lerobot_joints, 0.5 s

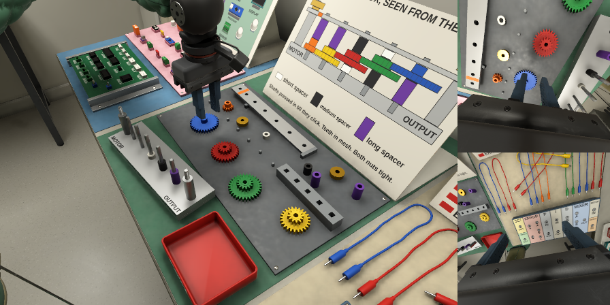R joints 135 67 -109 103 -68 108 -144, 659 -479 282, 0 0 -100, 0 -100 0, 110. L joints 110 39 -99 117 106 -86 -4, 648 71 77, 0 0 -100, -99 -17 0, 28. Torso joints 482. Camera 421 -437 485, 34 63 -70, 86 -51 -4
{"right_j1.pos": 135.1, "right_j2.pos": 67.2, "right_j3.pos": -109.2, "right_j4.pos": 102.9, "right_j5.pos": -68.4, "right_j6.pos": 108.0, "right_j7.pos": -143.7, "right_grip.pos": 100, "left_j1.pos": 110.4, "left_j2.pos": 38.6, "left_j3.pos": -99.3, "left_j4.pos": 117.1, "left_j5.pos": 105.5, "left_j6.pos": -86.0, "left_j7.pos": -3.5, "left_grip.pos": 25, "t1.pos": 482.1}

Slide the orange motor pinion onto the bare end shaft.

{"right_j1.pos": 135.2, "right_j2.pos": 67.2, "right_j3.pos": -109.2, "right_j4.pos": 102.9, "right_j5.pos": -68.4, "right_j6.pos": 108.0, "right_j7.pos": -143.8, "right_grip.pos": 100, "left_j1.pos": 107.9, "left_j2.pos": 41.7, "left_j3.pos": -101.3, "left_j4.pos": 109.1, "left_j5.pos": 102.3, "left_j6.pos": -86.4, "left_j7.pos": -14.5, "left_grip.pos": 25, "t1.pos": 482.0}
